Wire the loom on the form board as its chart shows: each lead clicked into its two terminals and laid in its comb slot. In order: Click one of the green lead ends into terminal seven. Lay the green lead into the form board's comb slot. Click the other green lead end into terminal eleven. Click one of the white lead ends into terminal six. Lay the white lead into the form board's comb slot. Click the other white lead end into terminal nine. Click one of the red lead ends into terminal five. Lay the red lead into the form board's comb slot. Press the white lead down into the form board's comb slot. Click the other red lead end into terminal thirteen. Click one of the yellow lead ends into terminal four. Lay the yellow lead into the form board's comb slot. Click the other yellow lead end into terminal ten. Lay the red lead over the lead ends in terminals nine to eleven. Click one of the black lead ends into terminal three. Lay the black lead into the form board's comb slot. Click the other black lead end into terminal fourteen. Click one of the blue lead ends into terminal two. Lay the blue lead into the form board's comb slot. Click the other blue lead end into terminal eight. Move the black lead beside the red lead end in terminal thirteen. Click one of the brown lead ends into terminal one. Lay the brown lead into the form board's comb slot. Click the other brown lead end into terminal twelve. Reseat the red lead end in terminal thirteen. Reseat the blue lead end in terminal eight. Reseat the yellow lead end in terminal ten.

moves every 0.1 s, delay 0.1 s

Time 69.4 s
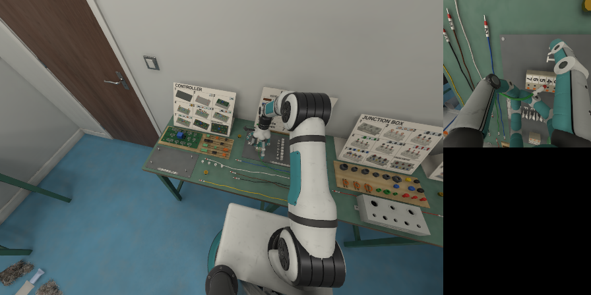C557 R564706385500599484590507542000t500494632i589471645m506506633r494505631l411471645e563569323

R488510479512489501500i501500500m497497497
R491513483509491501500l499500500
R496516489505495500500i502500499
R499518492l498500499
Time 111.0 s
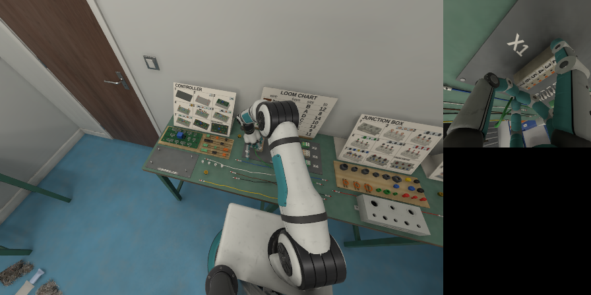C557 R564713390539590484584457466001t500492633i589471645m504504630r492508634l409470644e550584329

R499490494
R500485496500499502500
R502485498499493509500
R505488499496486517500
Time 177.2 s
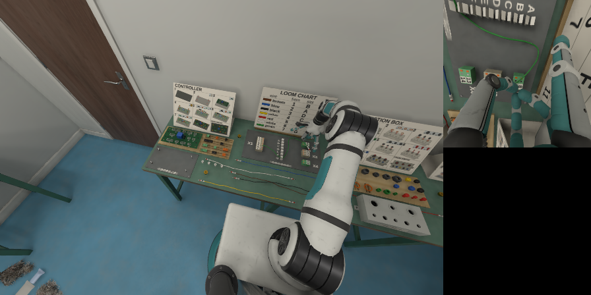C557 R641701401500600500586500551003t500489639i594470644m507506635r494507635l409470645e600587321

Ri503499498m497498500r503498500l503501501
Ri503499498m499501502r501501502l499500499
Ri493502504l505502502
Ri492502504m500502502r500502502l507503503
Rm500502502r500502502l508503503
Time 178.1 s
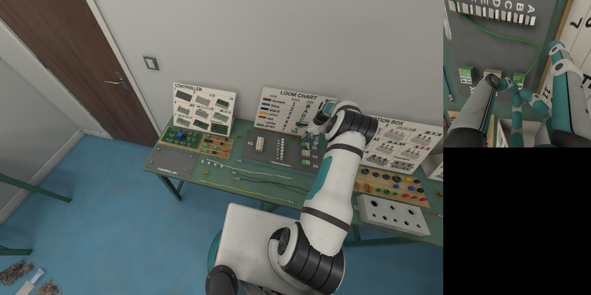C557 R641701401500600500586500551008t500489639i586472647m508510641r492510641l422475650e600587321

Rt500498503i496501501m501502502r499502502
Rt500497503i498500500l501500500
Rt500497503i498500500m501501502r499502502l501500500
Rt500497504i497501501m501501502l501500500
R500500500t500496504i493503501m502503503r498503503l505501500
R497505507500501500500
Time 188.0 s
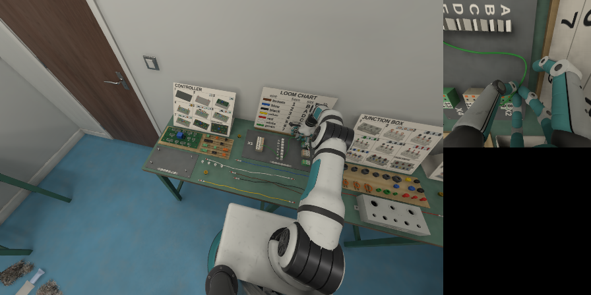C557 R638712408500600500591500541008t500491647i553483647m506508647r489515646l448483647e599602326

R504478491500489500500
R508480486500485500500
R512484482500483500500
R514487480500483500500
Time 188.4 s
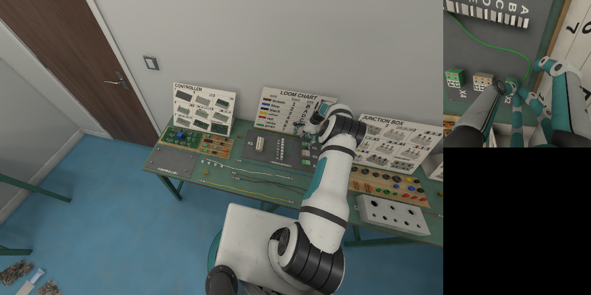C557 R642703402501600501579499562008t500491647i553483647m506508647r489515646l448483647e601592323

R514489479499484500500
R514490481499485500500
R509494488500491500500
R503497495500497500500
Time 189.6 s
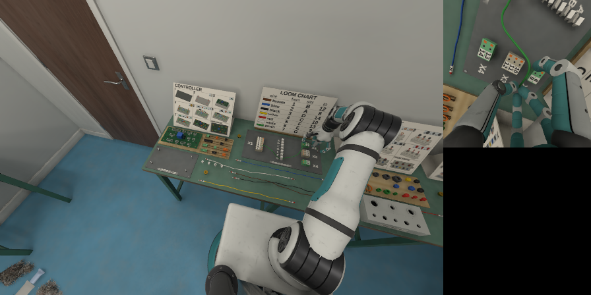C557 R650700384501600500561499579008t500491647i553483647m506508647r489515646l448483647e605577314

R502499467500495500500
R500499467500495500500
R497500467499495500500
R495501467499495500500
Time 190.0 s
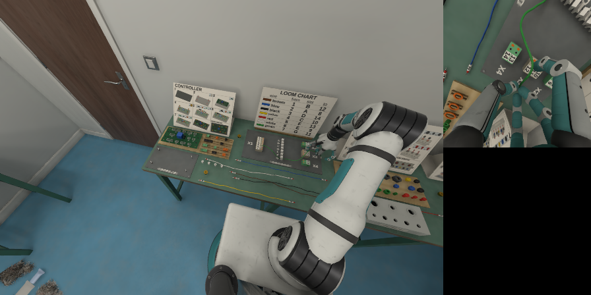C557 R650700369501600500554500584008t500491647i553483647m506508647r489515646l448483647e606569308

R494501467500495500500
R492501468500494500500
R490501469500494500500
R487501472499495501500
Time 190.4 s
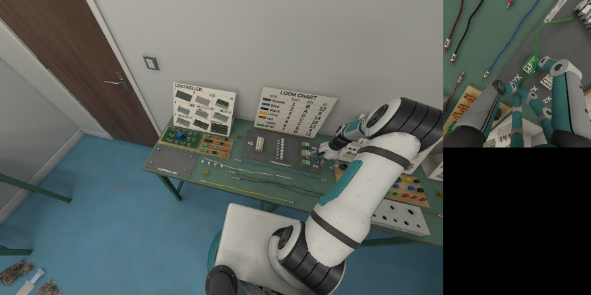C557 R646701356501600501547499588008t500491647i553483647m506508647r489515646l448483647e605561303

R485502474499496501500
R484502477500496500500
R482503477500495500500
R481503478500495500500
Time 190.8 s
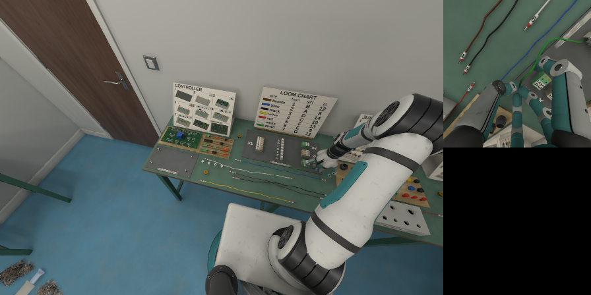C557 R640702347500600500542500591008t500491647i553483647m506508647r489515646l448483647e603557300

R481504480500496500500
R482505484499497500500
R482506487
R481507490
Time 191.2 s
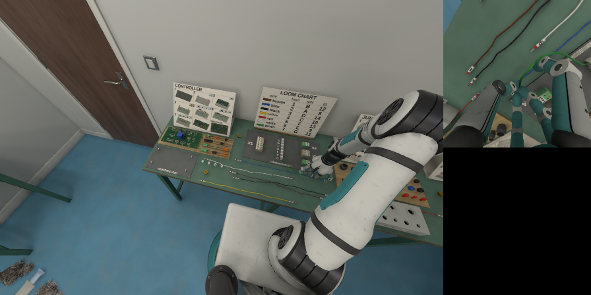C557 R632705339500600500537500593008t500491647i553483647m506508647r489515646l448483647e601554299

R482507492
R489504495
hold
hold
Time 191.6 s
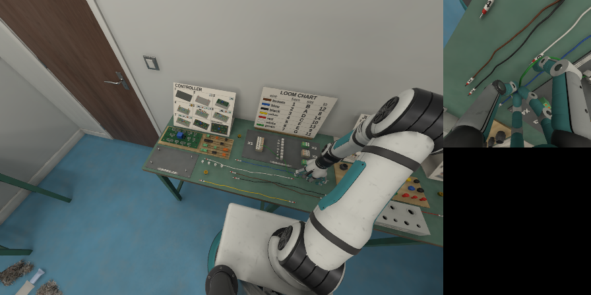C557 R628707338500600499537500593008t500491647i553483647m506508647r489515646l448483647e600554299

hold
R500499499501500500500
hold
hold
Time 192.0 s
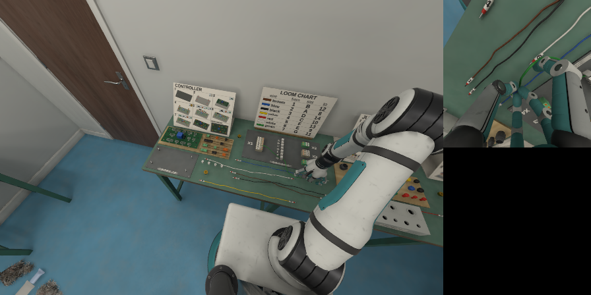C557 R628706338500600500537500593008t500491647i553483647m506508647r489515646l448483647e600554299

R497505495500501500500
R495511491500503500500
R494513488500503500500
R494512489500503500500
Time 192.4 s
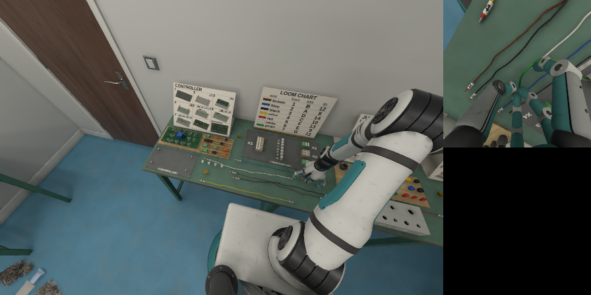C557 R626710335500600500540500592008t500491647i553483647m506508647r489515646l448483647e601555300

R495512491
R496512494500501500500
R497511495
R497511496
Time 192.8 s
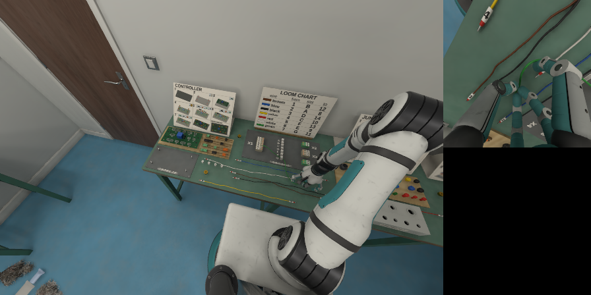C557 R624716332500600500542500591008t500491647i553483647m506508647r489515646l448483647e602558302

R498511496
R498510497
R498506497
hold
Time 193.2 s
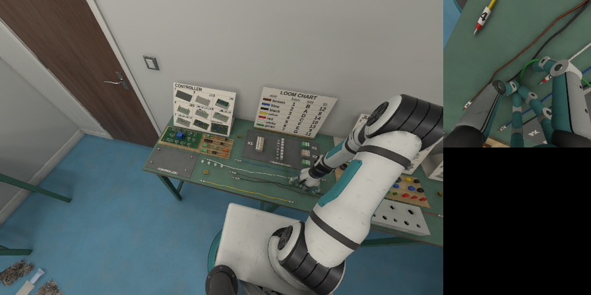C557 R624720331500600500542500591008t500491647i553483647m506508647r489515646l448483647e604561304

R500499499
hold
Rt500496500m502503500
hold
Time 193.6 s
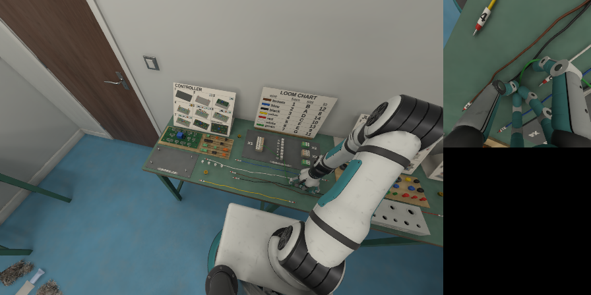C557 R624720331500600500542500591010t500489647i553483647m506509647r489515646l448483647e604561304

Rt500496500
Rt500496499m502503500
Rt500496499m502503500
Rt500495500m502503500
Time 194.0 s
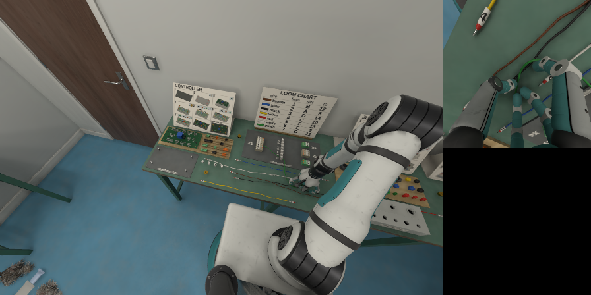C557 R624720331500600500542500591015t500485646i553483647m508511647r489515646l448483647e604561304

Rm502503500
hold
hold
hold
R500495499
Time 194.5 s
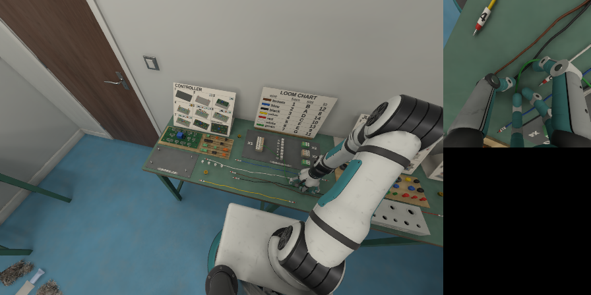C557 R624720331500600500542500591020t500481647i553483647m510514647r489515646l448483647e604561304

R500491499
R500489499
R500489499
R500484499
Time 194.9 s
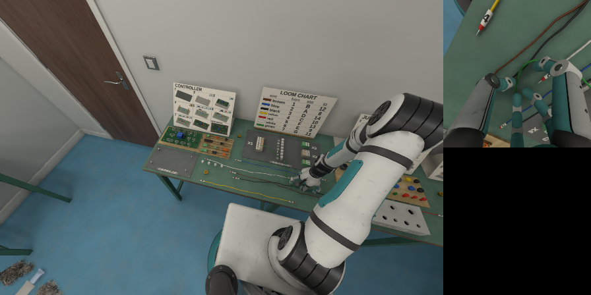C557 R624716331500600500542500591020t500481647i553483647m510514647r489515646l448483647e602558302

R501479499500502500500
R503480499500512500500
R506484499500523500500
R509489499500531500500
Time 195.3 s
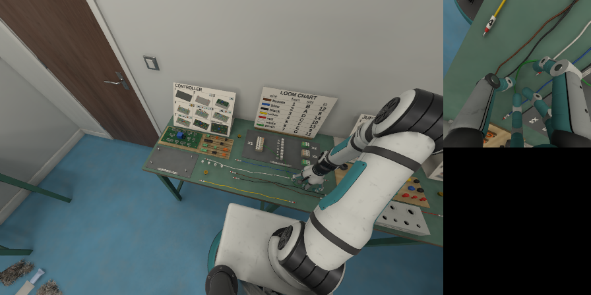C557 R625708331501600500557500582020t500481647i553483647m510514647r489515646l448483647e600553298

R511492499500535500500
R511493499501537500500
R509493499501535500500
R505495499500522500500
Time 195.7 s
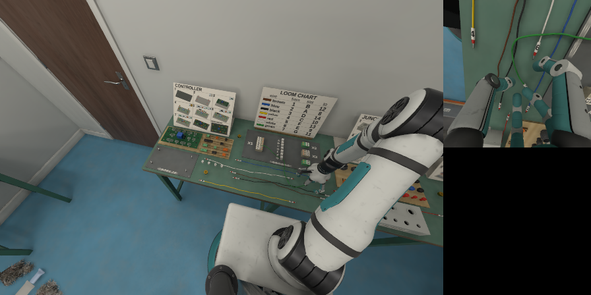C557 R629705331501600500591499542020t500481647i553483647m510514647r489515646l448483647e601551296

R502498499
hold
hold
hold
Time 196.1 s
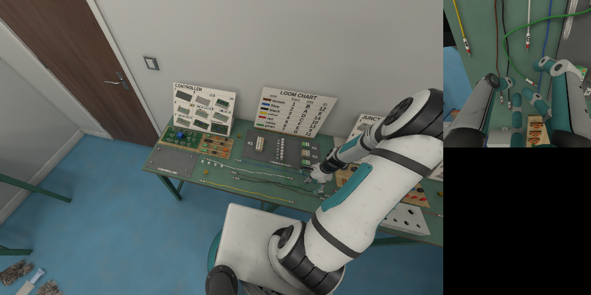C557 R630705331501600500593499536020t500481647i553483647m510514647r489515646l448483647e601551295

R501507499500508500500t500489500i525492500m500499491r501499492l475492500
R501514500500516500500t500480494i560480482m500499486r501499486l440480482
R501512500500523500500t500486490
R501505499501527500500t500497487
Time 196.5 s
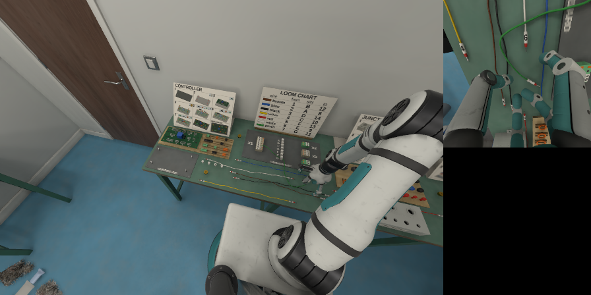C557 R630709332500600500598500521026t500468643i594470642m509512636r491512636l407470642e603554298

R500502498501529500500t500505492r499501499l489497492
R500502499500529501500t500508496
R500502500500529501500t500506499m500501500
R500502499500529500500t500507499
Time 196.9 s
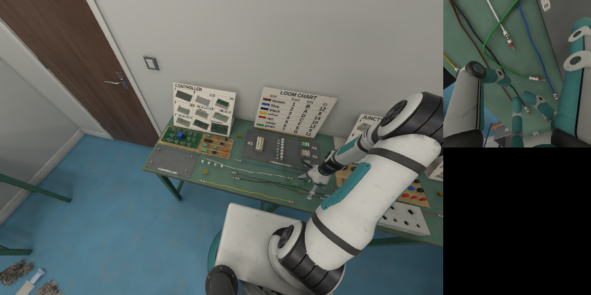C557 R631710332500600500597500478025t500472633i613463629m510513633r490513633l387463629e604555298

R500502499500529500500t500507500
R500502499500529500500t500506500
R500503499500529500500t500505500
R500502499500527500500t500502499i499500501m499498499r501499499l501500501
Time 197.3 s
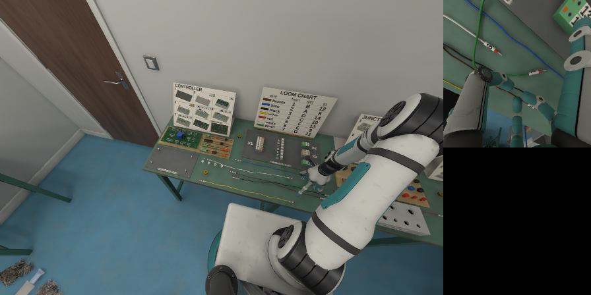C557 R631712331499600500579500438020t500480633i613463629m510514633r490513633l387464629e604556299

R500501500500517500500t500502500i500500501m500500499r500501500l500499500
Rm500501500l500499500
R500499499m500501500r499501500l499500500
hold
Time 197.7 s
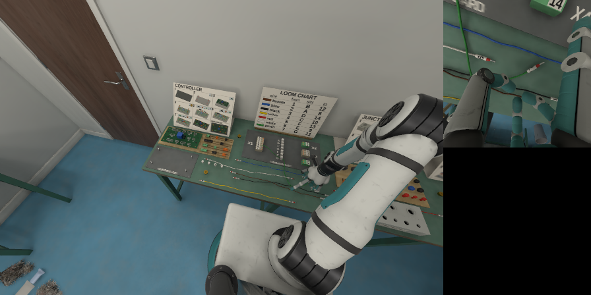C557 R631712331499600500564500423018t500483633i612463630m510514632r490514633l387463629e605557299

Ri501500499
hold
R504503502501500499500
R511510508i502499498
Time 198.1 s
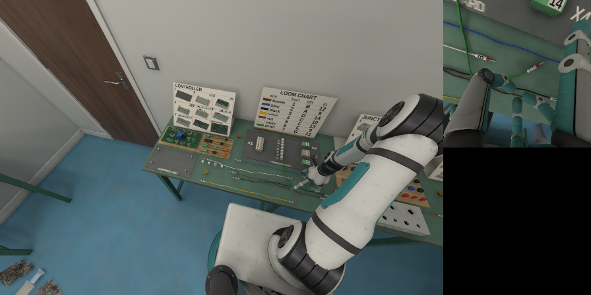C557 R632713332500600500564500424018t500483633i611464631m510514632r490514632l388464630e605557299

R515515511501500498500
R516516511501500498500
R512514509i501500499
R507511505501500499500
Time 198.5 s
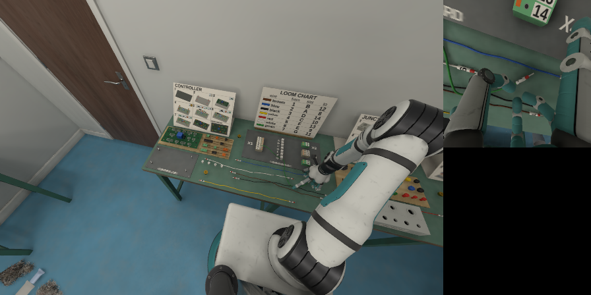C557 R638719337502600501564500423018t500483633i613463629m510514632r490514632l388464630e609564303

R503510502
R501509500
R500508499i502499498
R500505499
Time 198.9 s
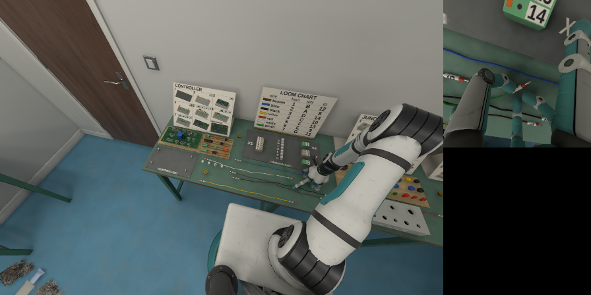C557 R638724337502600502564500423018t500483633i611464631m510514632r490514632l388464630e610568305

R500503499
R500503499
R500502499
R500501499
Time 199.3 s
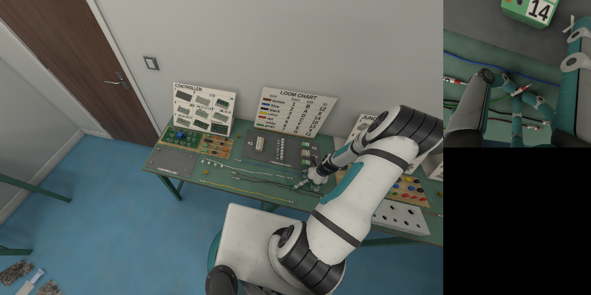C557 R639725338502600502564500424018t500483633i613463629m510514632r490514632l388464630e611569305

hold
hold
hold
hold
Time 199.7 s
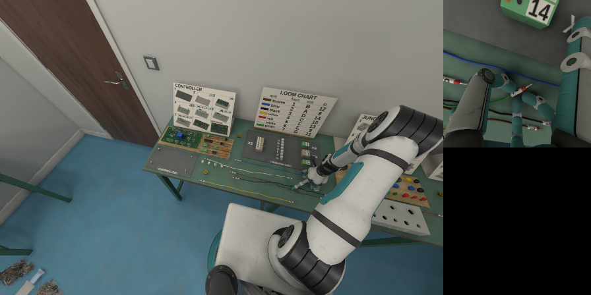C557 R639725338502600502564500424018t500483633i613463629m510514632r490514632l388464630e611569305

hold
hold
Rt500504500m498497500r502497500
Rt500505500m498496500r503496500
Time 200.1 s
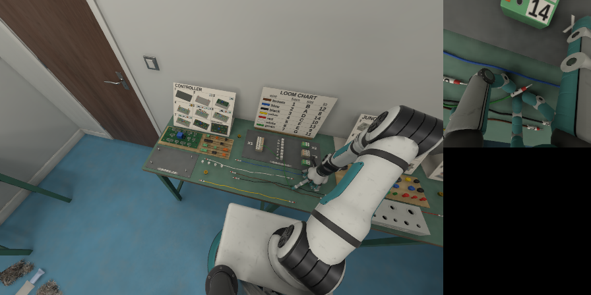C557 R639725338502600502564500424017t500484633i613463629m509514632r490514632l388464630e611569305

Rt500505500m498496500
Rt500505500m497496500r503496500
Rt500505500m497496500r503496500
Rt500505500m497496500r503496500
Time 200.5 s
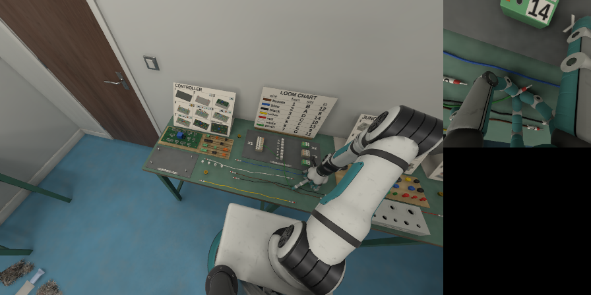C557 R639725338502600502564500423005t500491633i613463629m507509633r493509633l388464630e611569305

Rt500501500m499500500r501500500
R499498500t500503498i499501501m498497498r502498498l501500500
R499495500t500505497i495502504m497496497r503496497l504501503
R500492499i493502506l505502505
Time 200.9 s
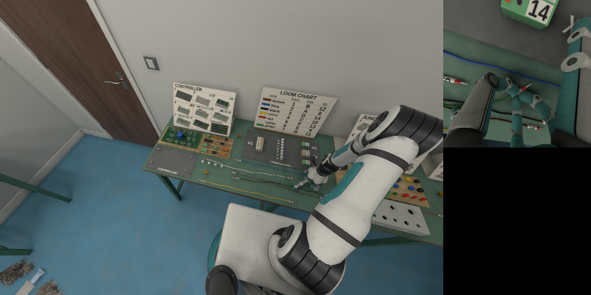C557 R638724338502600502564500423004t500492633i611464631m507509634r493509633l391465633e611568305

R500490499t500504497i494502505l504502504
R500486500500499500500i494502505l503501502
R500481501500497501500i494502505l503501502
R500476503500488502500i494502504l502500501
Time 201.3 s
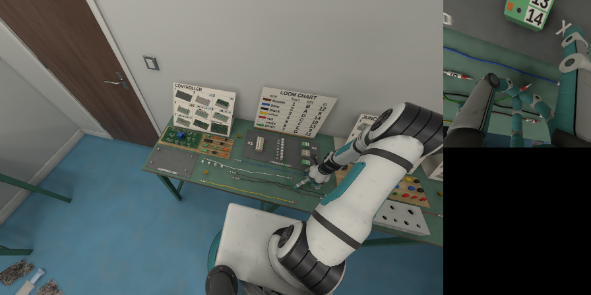C557 R639717338502600502568500426004t500492633i603467638m507509634r493509634l400468640e609564303

R501472505499477503500i495502504
R502478511498471504500
R503489519497470505500i497501502
R503501524496469505500i501499499l496499497
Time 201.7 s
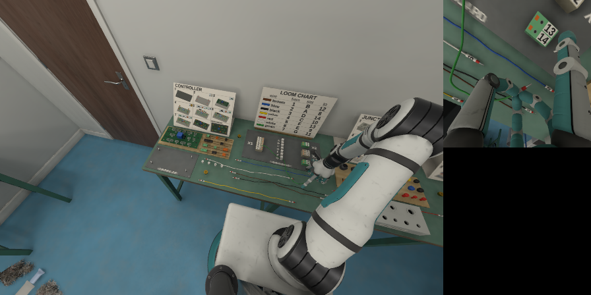C557 R639710343496600499589503455004t500492633i599468641m507509634r493509634l402468641e607561302

R504510525496469504500
R503517521497474503500i500500499
R502520514498481502500
R501515507499489501500i497501502
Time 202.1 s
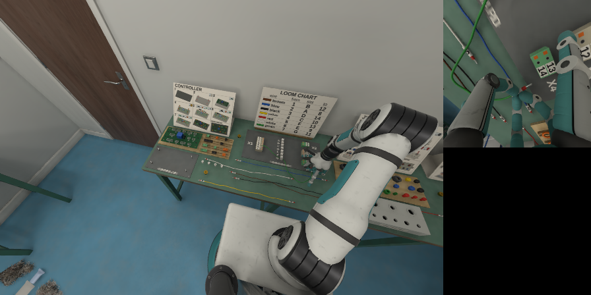C557 R640717352493599491600506492004t500492633i598468640m507509634r493509634l402468641e609572309

R500506502i495502503
R500500500
Ri497501501
hold
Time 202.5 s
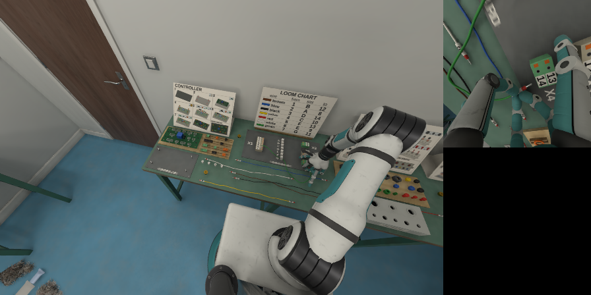C557 R641719353493599491600506496004t500492633i593470643m507509634r493509634l402468641e609574310

R500500501i502499499l495498496
R500500505500500501500i504499498l494498495
R501499506i505498497l493498495
R501499505l493498495
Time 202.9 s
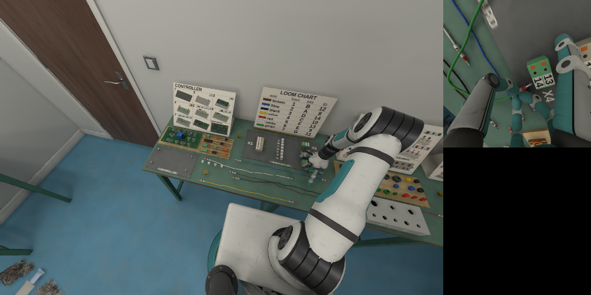C557 R641719354492599491600507496004t500492633i597469641m507509634r493509634l400468640e609575311

R501498504i503499498
Rt500504497
R500497503501500502500
R500495503501500504500t500505496i499501501m497495496r504496496
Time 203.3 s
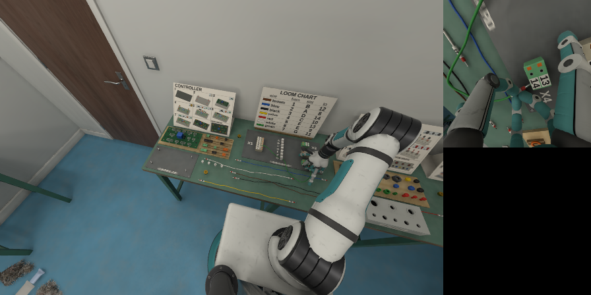C557 R641719356491599491600509496004t500492633i599468639m506509634r493509634l395466636e609576311

R501493504501500506500i497501502m497494495r505495495l501500501
R501493504501500506500t500506495i495502503l502501502
R500494504501500506500t500507495i494502503m497492494l503501502
R500494505502500507500i494502503m497493494r505495496l503501502
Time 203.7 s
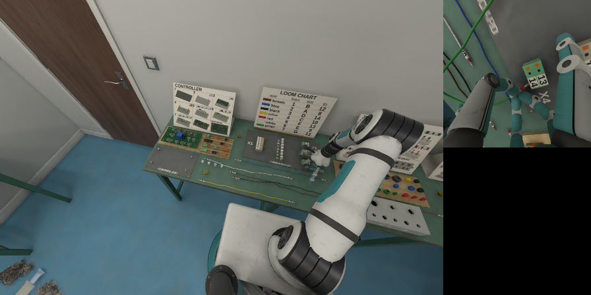C557 R641716357482598491598517496004t500492633i595469642m505510635r493508632l398467638e611577310

R500494505503501506500
R500494505504501504500
R500495503503500502500i498501501l498499499
R501496502503500501500
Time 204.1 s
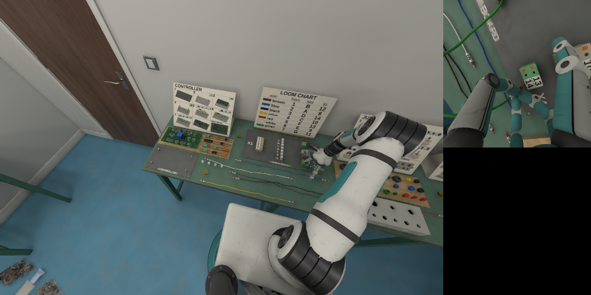C557 R640715359476597495597524496002t500492633i591471644m506507633r493508633l402468641e613577309

R502497503
R502497503503501500500
R502497504503500500500
R502497504503500500500t500506495i499500501r505494495l501500500
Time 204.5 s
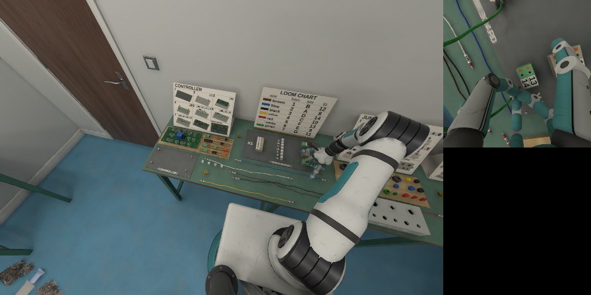C557 R641714360476597499597524497001t500492633i590471644m505505631r493509633l400467640e613577308

R501498504
R501499503t500507494l502501501
R501499503l505502503
R500499501
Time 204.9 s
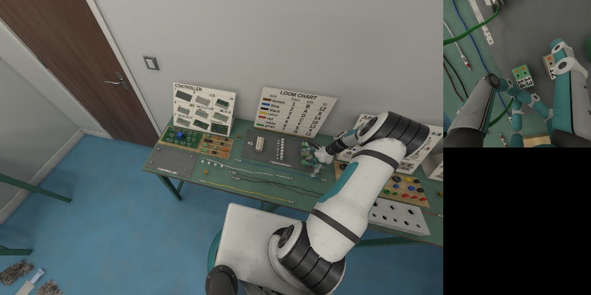C557 R642713362475597500597525497001t500492633i589471645m505505631r493509634l403468641e613577309

hold
Rl503501501
hold
R499498497l502501501
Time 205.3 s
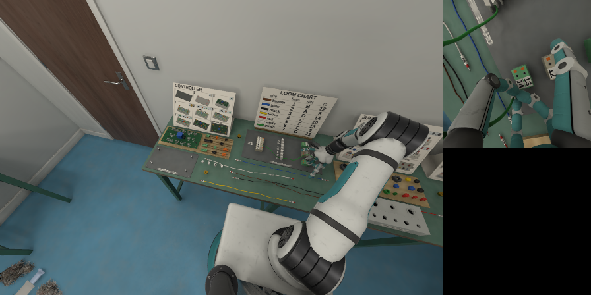C557 R642713362475597501597525497001t500492633i589471645m505505631r493509634l408470644e613577309

R498496494l503501501
R499490492500501500500
R500484491500502500500
R501479491498509500500
